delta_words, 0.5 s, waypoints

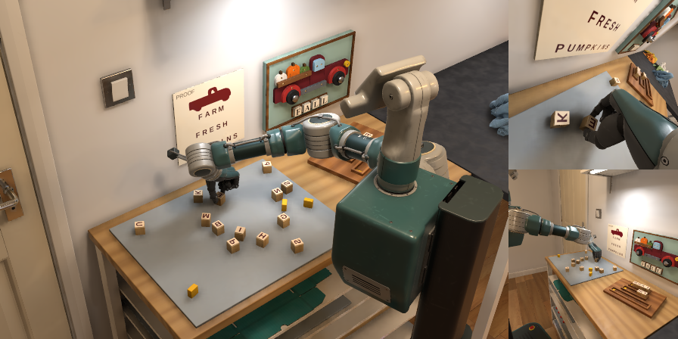R -98 1184 1462, 0 100 0, 49 0 87, 11, tips 15 27 124, 16 63 126, 7 43 73, -10 40 64, -21 39 58. Base. Camera 1220, 0 60 80, 100 0 0

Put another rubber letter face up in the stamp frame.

R right 5 up 40 away 3 ccw 2 close 11t501516495i502485495m500500494r500500495l501500497
